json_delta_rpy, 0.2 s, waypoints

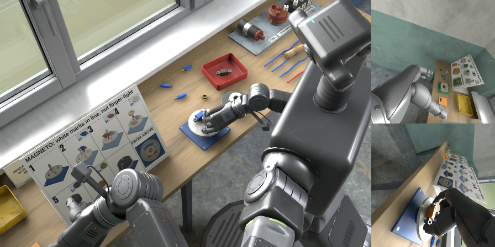R 335 -156 64, 56 -18 -81, 34 94 2, 39, tips 15 9 124, 15 82 125, 6 45 63, -10 43 56, -22 42 51. L 375 480 462, 76 -1 -65, 11 -98 14, 96, tips 15 12 123, 21 -106 124, 4 -106 125, -13 -107 122, -28 -104 102. Base. Camera -7 601 1237, 30 -50 -81, -87 -49 -2

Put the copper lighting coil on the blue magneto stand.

{"right": {"position": {"x": 0.0, "y": -0.6, "z": -0.5}, "grip": 0.45, "thumb": {"thumb_x": -0.3, "thumb_y": -3.5, "thumb_z": 0.0}, "index": {"index_x": -0.1, "index_y": 3.4, "index_z": 0.1}, "middle": {"middle_x": 0.0, "middle_y": 0.1, "middle_z": 0.0}, "ring": {"ring_x": -0.1, "ring_y": 0.3, "ring_z": -0.2}, "little": {"little_x": 0.6, "little_y": -1.0, "little_z": 0.7}}, "left": {"position": {"x": -0.2, "y": -0.2, "z": 0.1}, "rotation": {"roll": -0.1, "pitch": 0.2, "yaw": 0.0}}, "base": {"forward": 0.3, "left": 0.6, "turn_left": 0.0}}
